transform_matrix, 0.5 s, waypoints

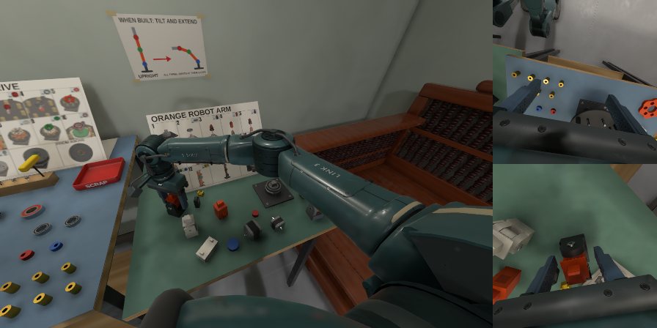R 523 56 45, 0 0 -100, 64 77 0, 63. L 274 393 242, 0 0 -100, 0 100 0, 110. Base. Head -22 38. Camera 109 -32 482, 73 -29 -62, -37 -93 0
right matrix: -0.771 0.637 0.005 0.523 0.637 0.771 0.000 0.056 -0.003 0.003 -1.000 0.045; gripper: 0.063
left matrix: -1.000 -0.002 0.001 0.274 -0.002 1.000 0.000 0.393 -0.001 0.000 -1.000 0.242; gripper: 0.110
base: 0.000 0.000 0.000
head: -0.383 0.667

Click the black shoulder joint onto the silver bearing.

right matrix: -0.771 0.637 0.006 0.523 0.637 0.771 0.001 0.056 -0.004 0.005 -1.000 0.017; gripper: 0.020
head: -0.381 0.667
